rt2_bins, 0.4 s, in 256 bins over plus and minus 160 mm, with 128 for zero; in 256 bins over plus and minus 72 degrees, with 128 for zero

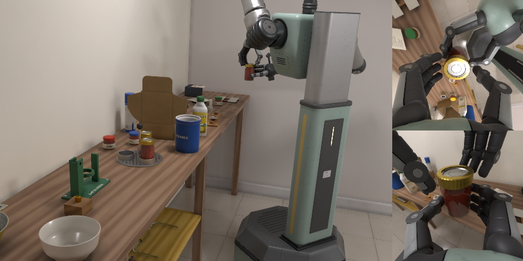R 453 -6 224, 30 93 -20, 95 -31 0, 47, tips 0 -33 145, 23 31 147, 0 31 147, -23 31 146. L 454 0 282, 0 1 -100, -94 -34 0, 63, tips 0 40 145, 23 -38 147, 0 -41 147, -23 -39 146. Base. Camera -1391 1380 590, 83 -48 -29, -49 -87 4

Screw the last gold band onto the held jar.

0 128 128 128 128 128 128 190 128 128 128 128 128 128 128 128 128 128 128 128 129 129 127 129 128 169 132 128 128 128 128 128 128 128 129 128 128 129 128 128 128 128
